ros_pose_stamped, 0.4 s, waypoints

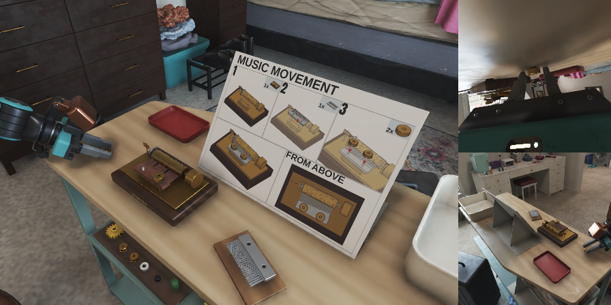R 638 72 779, 74 -36 -57, 43 90 0, 34. Camera 443 -643 1304, 52 59 -62, 75 -66 1
pose: {position: {x: 0.6382, y: 0.0716, z: 0.7786}, orientation: {x: 0.196, y: 0.863, z: -0.103, w: 0.453}}
gripper: {position: 0.0341}

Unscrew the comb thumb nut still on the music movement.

pose: {position: {x: 0.6387, y: 0.0715, z: 0.7778}, orientation: {x: 0.197, y: 0.865, z: -0.103, w: 0.449}}
gripper: {position: 0.0394}
